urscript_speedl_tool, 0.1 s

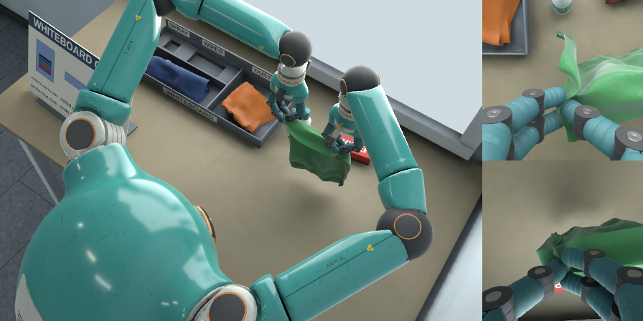R 259 1010 671, 4 100 4, -80 1 60, 0, tips 0 -5 146, 12 7 147, -12 4 146. L 135 1010 759, 3 100 5, 80 0 -60, 0, tips 0 7 146, 12 -5 147, -12 -5 146. Base. Camera 1264, 2 85 53, 100 -3 0

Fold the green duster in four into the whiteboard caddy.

speedl(in_tool([0.094, 0.009, 0.045, -0.01, 0.28, -0.01]), a=5) # right
rq_move(255) # right
set_thumb([0.000, 0.000, 0.000]) # right
set_index([0.000, 0.000, 0.000]) # right
set_middle([0.000, 0.000, 0.000]) # right
speedl(in_tool([-0.100, -0.006, 0.040, 0.00, -0.38, 0.00]), a=5) # left
rq_move(255) # left
set_thumb([0.000, 0.000, 0.000]) # left
set_index([0.000, 0.000, 0.000]) # left
set_middle([0.000, 0.000, 0.000]) # left
set_base([0.000, 0.000, 0.00])
